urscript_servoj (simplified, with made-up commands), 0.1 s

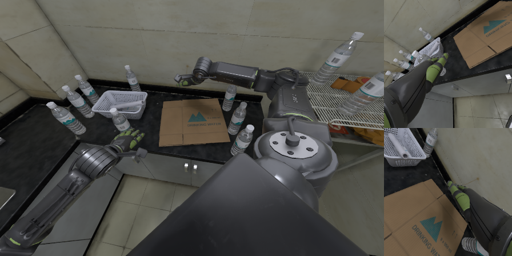R joints 68 70 -70 98 -124 63 -132, 533 -410 981, -1 0 -100, 97 -25 -1, 29, tips 56 104 75, 27 141 100, 5 153 102, -18 145 97, -40 123 85. L joints 51 23 -68 117 27 -80 49, 429 -29 936, 7 -6 -100, -86 51 -9, 28, tips 56 -104 75, 26 -140 101, 4 -153 102, -18 -145 97, -40 -123 86. Torso joints 467. Base. Head -40 52. Camera 81 -50 1429, 47 -40 -79, -64 -77 0
right: servoj([1.1786, 1.2299, -1.2276, 1.7183, -2.1598, 1.0959, -2.3064])
right: rq_move(179)
right: set_thumb([0.056, 0.104, 0.075])
right: set_index([0.027, 0.141, 0.100])
right: set_middle([0.005, 0.153, 0.102])
right: set_ring([-0.018, 0.145, 0.097])
right: set_little([-0.040, 0.123, 0.085])
left: servoj([0.8815, 0.4010, -1.1948, 2.0440, 0.4684, -1.3945, 0.8604])
left: rq_move(181)
left: set_thumb([0.056, -0.104, 0.075])
left: set_index([0.026, -0.140, 0.101])
left: set_middle([0.004, -0.153, 0.102])
left: set_ring([-0.018, -0.145, 0.097])
left: set_little([-0.040, -0.123, 0.086])
set_torso([0.467])
set_base([0.000, 0.000, 0.0000])
set_head([-0.6971, 0.9052])

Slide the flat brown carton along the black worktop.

right: servoj([1.1121, 1.2410, -1.2448, 1.5946, -2.1544, 0.9679, -2.3568])
right: set_index([0.027, 0.144, 0.096])
right: set_ring([-0.018, 0.144, 0.098])
right: set_little([-0.040, 0.124, 0.085])
left: servoj([0.8468, 0.2943, -1.2564, 1.9193, 0.3948, -1.2993, 0.8279])
left: set_index([0.027, -0.143, 0.097])
left: set_ring([-0.017, -0.144, 0.098])
left: set_little([-0.040, -0.124, 0.085])
set_head([-0.6976, 0.9040])
